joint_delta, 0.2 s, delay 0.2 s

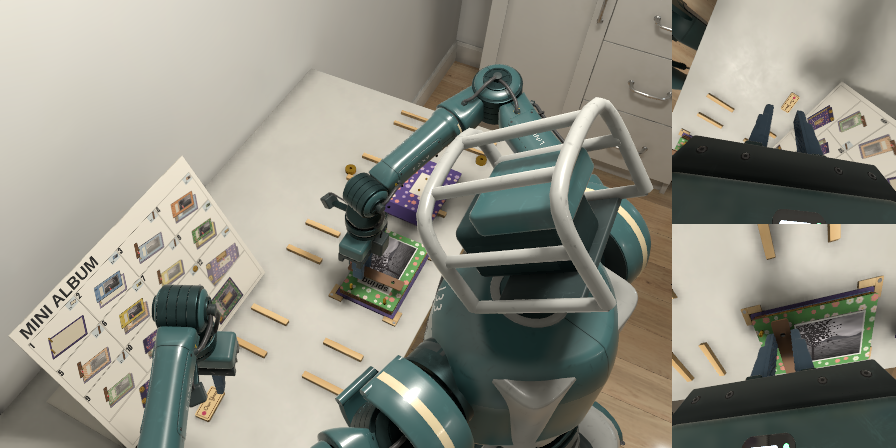R joints 98 26 -107 113 -88 75 -112, 378 -60 55, 0 0 -100, 29 -96 0, 21. L joints 116 81 -100 126 -77 101 0, 328 332 183, -1 0 -100, 73 68 0, 30. Torso joints 329. Base. Camera -154 524 1149, 46 -44 -77, -70 -71 0

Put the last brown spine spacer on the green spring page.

R485442502485482494552479 B500500500
